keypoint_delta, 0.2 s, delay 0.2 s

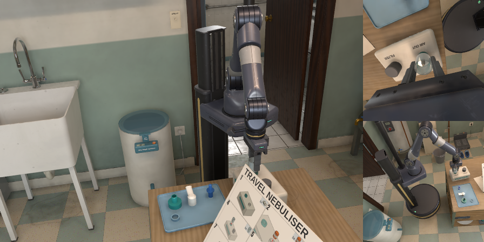R 213 720 997, 0 100 0, -18 0 98, 39. Base. Camera 834, -3 47 88, 100 7 0

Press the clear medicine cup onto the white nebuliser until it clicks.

R500500500495499526504499476 B500500500
